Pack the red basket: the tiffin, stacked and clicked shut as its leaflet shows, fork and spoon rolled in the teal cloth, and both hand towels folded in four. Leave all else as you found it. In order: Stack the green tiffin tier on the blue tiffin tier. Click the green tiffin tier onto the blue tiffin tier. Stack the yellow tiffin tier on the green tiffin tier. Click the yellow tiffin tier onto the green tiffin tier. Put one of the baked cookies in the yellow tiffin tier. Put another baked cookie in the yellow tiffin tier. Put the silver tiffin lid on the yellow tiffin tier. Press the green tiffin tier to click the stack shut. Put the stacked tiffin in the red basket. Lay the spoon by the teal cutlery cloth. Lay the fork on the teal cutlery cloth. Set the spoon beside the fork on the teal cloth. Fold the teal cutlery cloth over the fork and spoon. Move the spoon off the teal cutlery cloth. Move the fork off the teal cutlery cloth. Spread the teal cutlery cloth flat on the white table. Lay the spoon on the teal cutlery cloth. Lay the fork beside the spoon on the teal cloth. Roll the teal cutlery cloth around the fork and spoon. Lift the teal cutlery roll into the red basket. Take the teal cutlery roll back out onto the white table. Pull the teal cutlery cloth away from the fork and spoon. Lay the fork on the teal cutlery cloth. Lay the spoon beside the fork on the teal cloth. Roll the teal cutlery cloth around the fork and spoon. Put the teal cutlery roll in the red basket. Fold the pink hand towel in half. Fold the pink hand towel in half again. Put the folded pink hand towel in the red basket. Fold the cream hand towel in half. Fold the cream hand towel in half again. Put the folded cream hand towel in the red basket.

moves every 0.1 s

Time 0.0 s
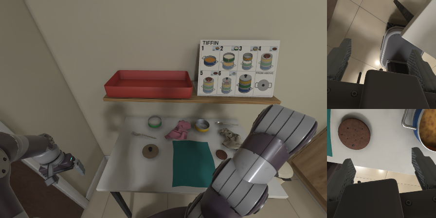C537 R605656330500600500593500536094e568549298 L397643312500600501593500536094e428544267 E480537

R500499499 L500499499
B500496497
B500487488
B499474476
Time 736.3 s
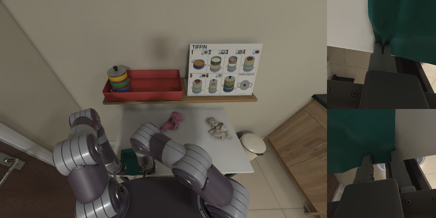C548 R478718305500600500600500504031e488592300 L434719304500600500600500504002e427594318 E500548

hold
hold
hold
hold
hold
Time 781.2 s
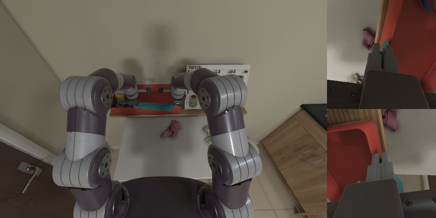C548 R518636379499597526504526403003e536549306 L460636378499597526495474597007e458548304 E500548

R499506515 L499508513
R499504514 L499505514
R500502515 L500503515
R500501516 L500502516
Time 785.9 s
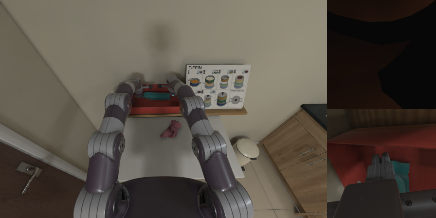C548 R516657431504585552505552415003e531593335 L458658430499585553496447585007e457587333 E500548

R499500512506500498500 L499499512505500500500
R500500508504500499500 L500499508504500500500
R500499503 L500499503
hold
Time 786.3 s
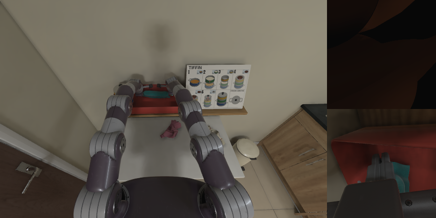C548 R515657435505582556506556417003e530599336 L458658434499582557496443582007e457591334 E500548

R501498497501500500500
hold
hold
hold
hold
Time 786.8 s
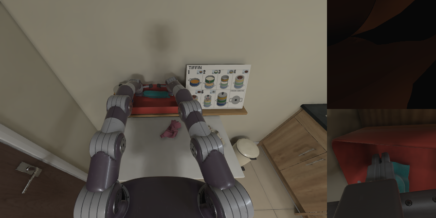C548 R515657435505582557506557418003e530599336 L457658434499582557496443582007e457591334 E500548

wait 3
R500499497 L500499498501500500500
R500500498501500500500
R500501499502500500500 L500500499502500500500
R500502500502500500500 L500500501502501500500
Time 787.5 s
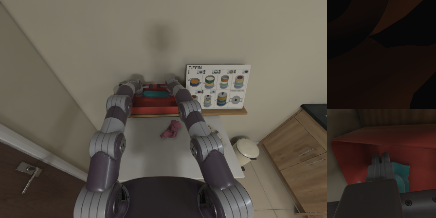C548 R515658436505581558506558418003e530599336 L457658435499581558496442581007e457590334 E500548

R500503500503500500500 L500500501502501501500
R501504500 L500500501502500500500
R501503499502500500500 L501501500502500500500
R501504499502500500500 L501501499502500500500
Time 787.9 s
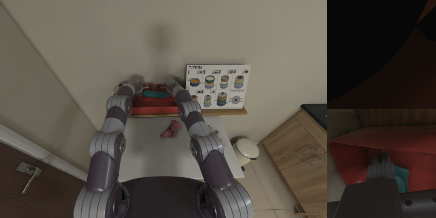C548 R515659437505580560506560420003e530599336 L457659436499580561496440580007e457591335 E500548

R501504498 L501501499502500500500
R501503498501500500500 L500501499
hold
hold
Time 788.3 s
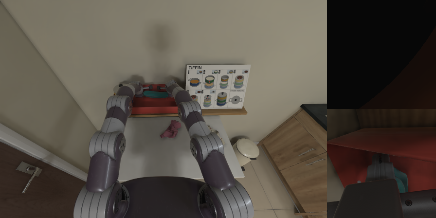C548 R515660437505579562506561421003e530600336 L457659436499578562496438578007e456591335 E500548

R500499498 L500499499
hold
hold
hold
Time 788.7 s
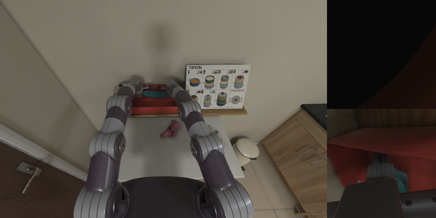C548 R515660437505579561506561421003e530600336 L457659436499579562496438579007e456591335 E500548

hold
hold
R501498497500500500510 L500498497500500500506
R501497496500500500516 L500497496500500500512
R500496495 L501497495
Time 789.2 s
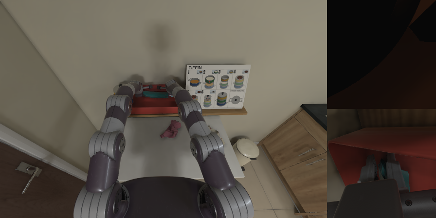C548 R515660437505579561506561421019e530598336 L457658436499579562496438578019e456590334 E500548

R500496495500500500505 L501498495499500501505
R500494495 L501496495
R500494495 L500495495500500500500
R500493493 L500492494
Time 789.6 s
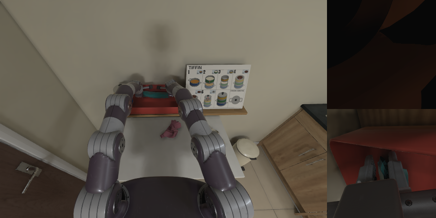C548 R515658435505579561506561421024e530595335 L457657434499579561497439579024e457588333 E500548

R500490491 L500490492
R499487490 L501487490
R499486488500500500503 L501486488500500500503
R500484487 L500484487
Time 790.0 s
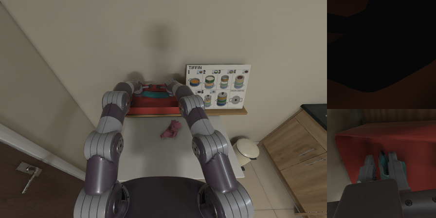C548 R515655433505579561506561421024e530587332 L457654431499579562496438579024e457581331 E500548

R500483486 L500482487
R499482485 L500482486
R499483485 L501482486
R499485488 L501486488
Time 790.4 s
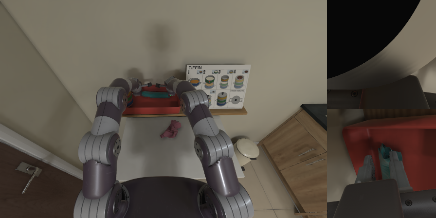C548 R514648427505579562506561421027e530578328 L457647426499579562496438579027e457573326 E500548

R500489491 L501489491
R500494494 L500494495
L500497498
hold
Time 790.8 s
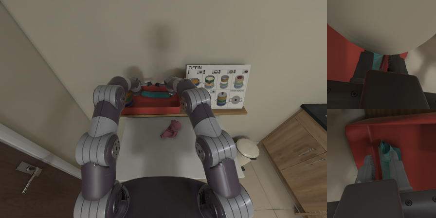C548 R514645425505579561506561421027e530575327 L457644424499579562496438579027e457570325 E500548

hold
R502491491498500501500 L502491490499500500500
R503483481497499502500 L503483481497501501500
R505475469495499503500 L504475469495501501500
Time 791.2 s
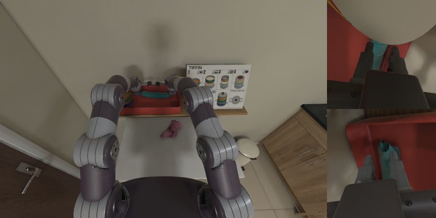C548 R514643422505580560506560420027e531570323 L458642421499579561496439579027e457566321 E500548

R506472460494498503500 L504473461493501501500
R507476455493497502500 L503478455492503502500
R508485452491495500500 L501486452491505503500
R508491448490493498500 L499492448490508504500
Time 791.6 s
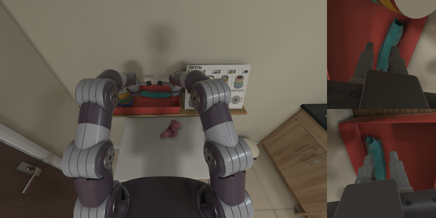C548 R517632404499585552508552415027e535556313 L459632403499585552502448585027e457554311 E500548

R508494445490492497500 L498495445490510504500
R509496444489492496500 L497496444490511505500
R510497446489491495500 L497497446489511505500
R510499453490489495500 L498500453489511505500
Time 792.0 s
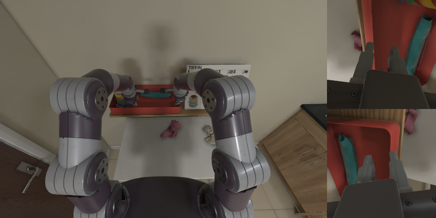C548 R521631382499592540522539411027e539545300 L458630381500592540518460590027e456545298 E500548

R509503461490489496503 L499503461490513505500
R510511468490487496500 L501510467490515504500
R510519471490486496500 L502518471490516504503
R510527473491485497500 L502527473491517504500
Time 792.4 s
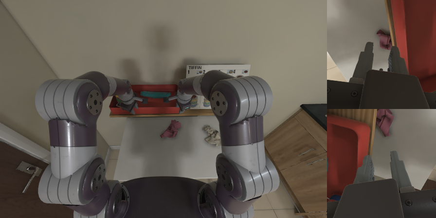C548 R525635369498596528540526412030e541543296 L458635367501596528539474588030e456543293 E500548

R509532476491485497500 L503532476492517503500
R509537478491485497500 L504536478491516503500
R509539481492485497500 L504539481491516503500
R509539487493485497500 L504539486493517503500
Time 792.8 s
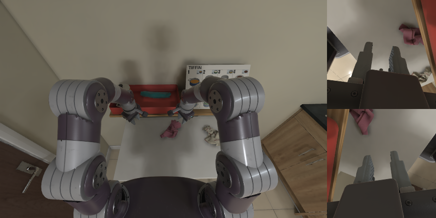C548 R529650360498599516559514421030e541546301 L460650359501599515560487579030e457547299 E500548

R508538490494484497500 L505539490494518503500
R507539492496484497500 L507540492496518502500
R507541494497483498500 L510542494497518502500
R506543495498483499500 L512544494498518501500
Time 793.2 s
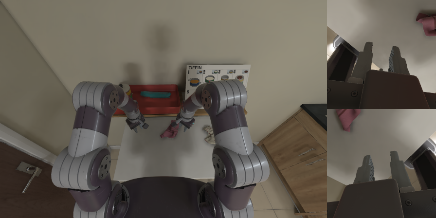C548 R532667357499600508577506436030e541555310 L463667356501600508579495561030e459556309 E500548

R506544495498483499500 L514547495498519501500
R506544496499483499500 L515548496499519501500
R505545496499483499500 L516549496499519501500
R505544497499484499500 L517547497499518501500
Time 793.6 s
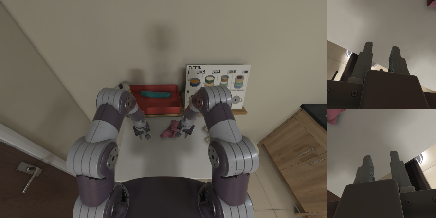C548 R534686356499600505590503458030e540567320 L469688354500600505593498537030e464570319 E500548

R504542498499484498500 L517545498499518501500
R503540502503484498500 L518543502503518500500
R502540506507484499500 L519543506507518499500
R502538512509485499500 L520541511509517499500
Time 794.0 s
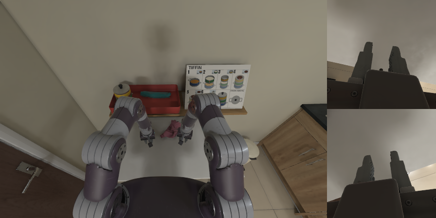C548 R536702356500600506597502477030e540582327 L475705355500600506599499515030e470586325 E500548

R502537516509485499500 L520540516509516499500
R501533520510485500500 L521538520510516498500
R501527523511486500500 L521534523511515498500
R500520527513489499500e504517501 L520528528513510497500e508535507
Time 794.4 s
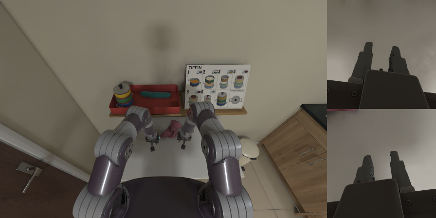C548 R536719364497598520600502502030e541596331 L484724363505598519599497488030e475603328 E500548

R500516530515493499500 L518525532515504496500
R500511528515496499500 L514519531514501496500
R500505524512497499500 L510512527512500496500
R500501515508498500500 L506505517508500497500
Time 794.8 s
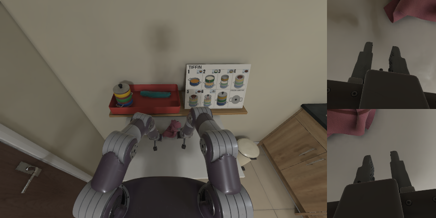C548 R536724376496593537599500510030e541604332 L490732376511593536598495483030e476615329 E500548

Re506528447
R499498500 L501498501
Re504525446
Re505525446
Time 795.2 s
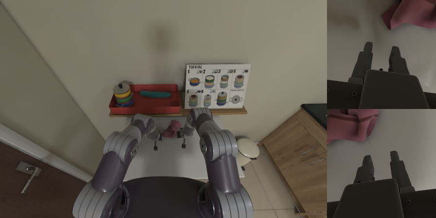C548 R536724378495591540599500511030e542605332 L491732378512591539598495483030e476616330 E500548

Re505526446
Re505526446 L499499500
R499499500 L499499501
Re505526447
Re505525447
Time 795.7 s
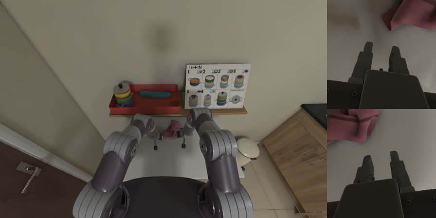C548 R536724378495591540599500511030e542605332 L491732378512591539598494483030e476616330 E500548

Re505525447
Re505525447
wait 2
L501499503501501500500
L503500508501502501500
L504502513501503501500
R500499499 L505504516502504502497
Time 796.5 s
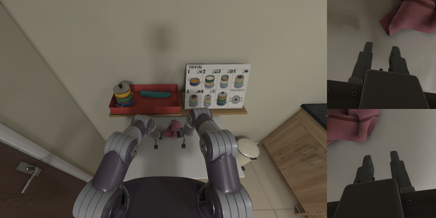C548 R536724378495591540599500511030e542605332 L492733381512591539598495481030e476618330 E500548

L505506516502505502500
L505507515503505502500
L504508513503505501500
L504509511502504501500
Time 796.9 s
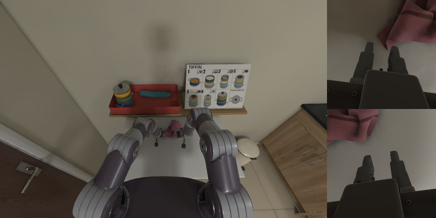C548 R536724378495591540599500511030e542605332 L494736388512590541596499473027e477625330 E500548

L503510511
L502512509501501500500
L502512506e498524495
L501509503e498520493
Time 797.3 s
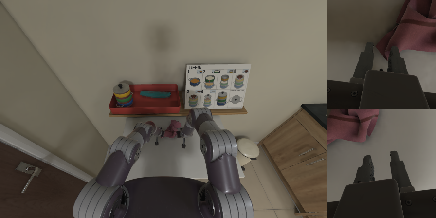C548 R536724378495591540599500511030e542605332 L495742393513590542596500471027e476634329 E500548

L501504501500500500500
L500500500
L500499499
hold
L500499499
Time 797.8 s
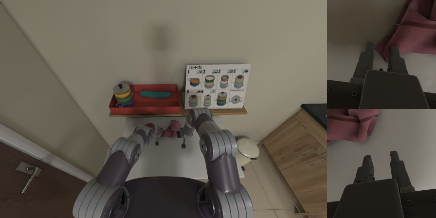C548 R536724378495591540599500511030e542605332 L495743393513590542596500471027e476637328 E500548

L500501499
L500503499
L500506499
L500508499
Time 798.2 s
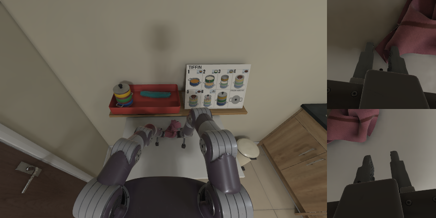C548 R536724378495591540599500511030e542605332 L495745393513590542596500471027e476639327 E500548

L501507500501500500500
L501504500
L500502499
hold
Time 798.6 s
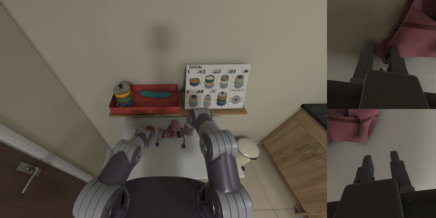C548 R536724378495591540599500511030e542605332 L496747394513590542596500471027e475642326 E500548

hold
hold
hold
hold
L500499498
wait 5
L500500499
L500501500
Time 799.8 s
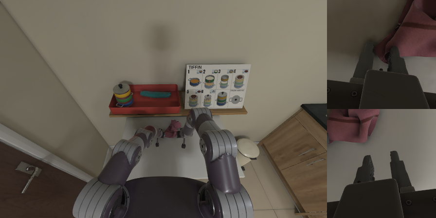C548 R536724378495591540599500511030e542605332 L496748393513590542596500471027e475642326 E500548

L500501500
L500501500
L501501499500500500493
L502501498
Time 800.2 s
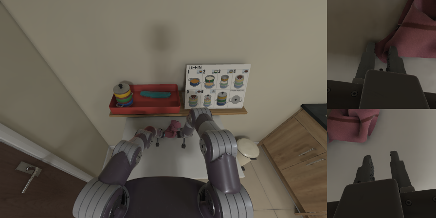C548 R536724378495591540599500511030e542605332 L496748394513590542596500471020e476644326 E500548

L502501498500500500493
L503501497
L504501497500500500487
L504501497
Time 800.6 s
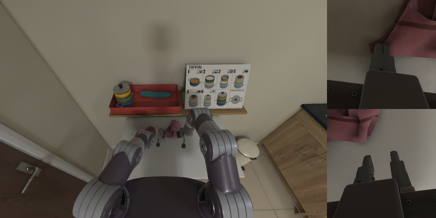C548 R536724378495591540599500511030e542605332 L498748394513590543596500471000e476644326 E500548

L503501497
hold
hold
L500502498
hold
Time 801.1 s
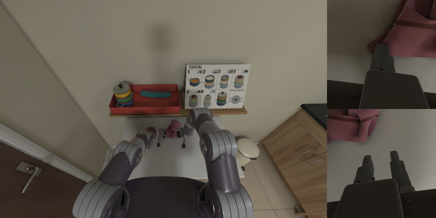C548 R536724378495591540599500511030e542605332 L499748394513590543596500471000e477644326 E500548

hold
L500497498
L499495498500501501500
L498493499
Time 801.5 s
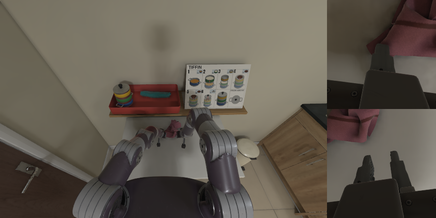C548 R536724378495591540599500511030e542605332 L498747393512590542596501471000e477643326 E500548

L496492498499501500500
L493493499
L491497499500499500500
L493501499
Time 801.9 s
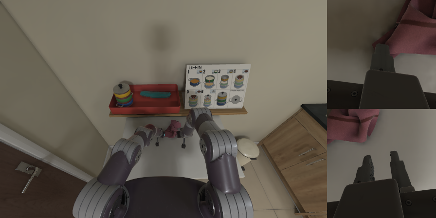C548 R536724378495591540599500511030e542605332 L495745393512590542596500471000e476639327 E500548

L496503499
L499505499
L500505499
hold
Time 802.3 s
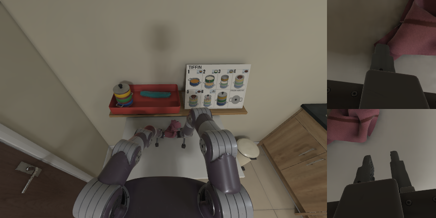C548 R536724378495591540599500511030e542605332 L495748393512590542596500471000e475642327 E500548

L500500499
hold
hold
L499499499
hold
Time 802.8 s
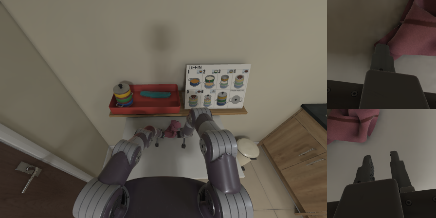C548 R536724378495591540599500511030e542605332 L495748393512590542596500471000e475642327 E500548

L500500500
L500501500
L500501499
L498502497
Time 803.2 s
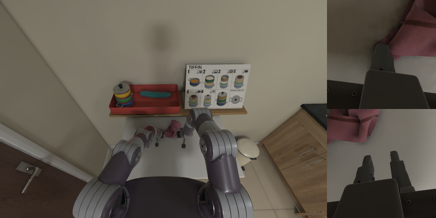C548 R536724378495591540599500511030e542605332 L495748394512590542596500471000e475643327 E500548

L496502494
L492502490
L490503488
L489505487
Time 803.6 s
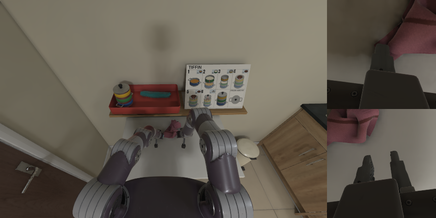C548 R536724378495591540599500511030e541606332 L493748391512590543596500471000e474641327 E500548

L488506486
L487507485
L486508484498500500500
L485508484
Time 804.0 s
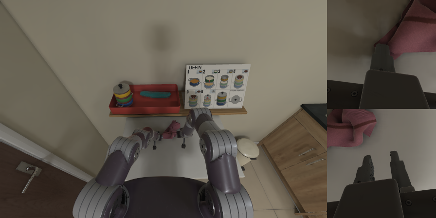C548 R536724378495591540599500511030e541606333 L490748388512589544596501472000e472640324 E500548

L485509483
L486510484
L489510486
L492510489
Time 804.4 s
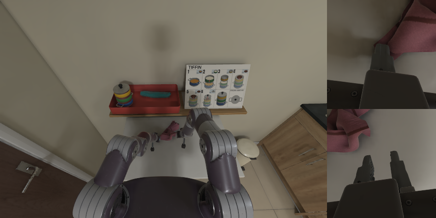C548 R536724378495591540599500511030e541606333 L486748385513589543596500472000e468644317 E500548

hold
hold
hold
L497502496498500501510
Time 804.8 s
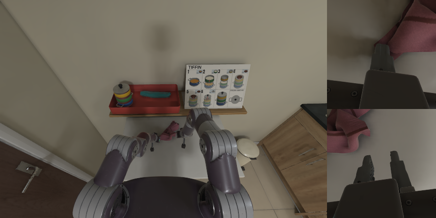C548 R536724378495591540599500511030e541606333 L486748385513589543596500472000e468644316 E500548

L495503492497499502509
L496499492496498502500
L496493491496498502503e507474523
Re500500501 L498488494496498502500e509469529
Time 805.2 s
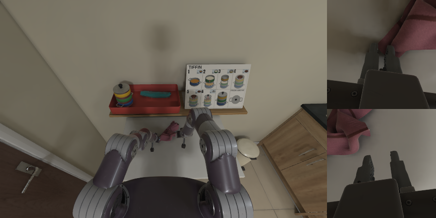C548 R536724378495591540599500511030e542605332 L485747382511591539597500474014e470637321 E500548

L499485495495498502510
L500486494494499502500
L501486493493501502505
L502490492494501502500
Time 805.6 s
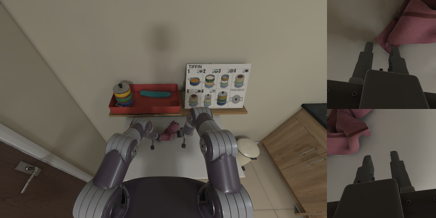C548 R536723378495591540599500511030e542604332 L486740380508595531597500474029e473625330 E500548

L502493493495500502500
L501496495
L500498497499500501500
hold
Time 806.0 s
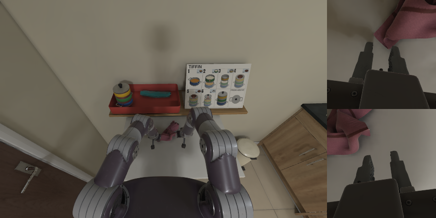C548 R536723378495591540599500511030e542604332 L486739378507596528597500474029e474621334 E500548

hold
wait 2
R497500502 L499499501500500500500
R494503505500499500496 L498500502500500499497e496505496
R491506509500498500500 L497500503501499499500
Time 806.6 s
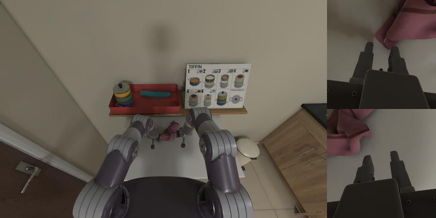C548 R535723379495591540599500511030e541605333 L486739379507596528597500474028e474622333 E500548

R489508512500498499500 L496500504
R488509512500498499500 L495501504501499500500
R489509512501498500495 L496500506
R490510511501498500500 L496501504501498500500
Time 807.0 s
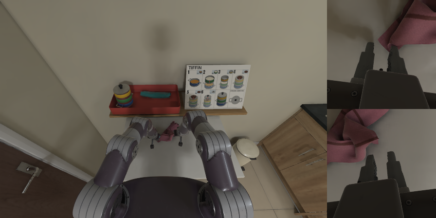C548 R530729384494592540599500514021e538613333 L484742381508595529597500476026e473625333 E500548

R491511511501498500500 L497501504
R492512510 L497502504
R493513509500500501500 L497502505500499500500
R493514508500502502500 L497503505
